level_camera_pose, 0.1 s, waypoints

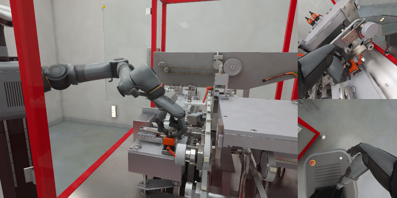R -759 875 681, 43 69 58, -3 65 -75, 96, tips 17 -13 122, 29 106 124, 6 107 125, -18 107 121. L 76 262 588, 0 100 1, -94 -1 34, 7, tips 14 -30 108, 25 -61 109, 6 -45 64, -13 -42 57. Camera 1356, 0 23 97, 100 -1 0
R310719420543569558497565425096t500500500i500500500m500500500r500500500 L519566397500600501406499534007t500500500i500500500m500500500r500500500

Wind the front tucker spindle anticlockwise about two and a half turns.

R310719420543569558496566425096 L518566397500600501400500493000t507480490i498519488r500501501
